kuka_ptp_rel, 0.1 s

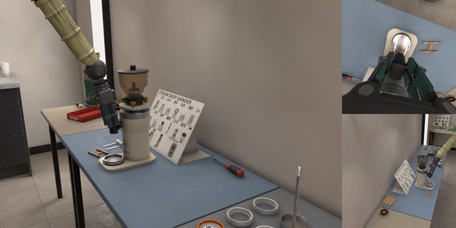R joints 150 -6 6 118 3 -19 1, 693 -137 206, 21 1 -98, -7 100 0, 35. Torso joints 606. Base. Camera 340 -1403 594, 44 86 -27, 89 -46 -1

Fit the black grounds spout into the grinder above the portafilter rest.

PTP_REL {A1 -0.11, A2 0.02, A3 -0.01, A4 -0.28, A5 -0.04, A6 -0.60, A7 -0.03}
GRIP(52.2)
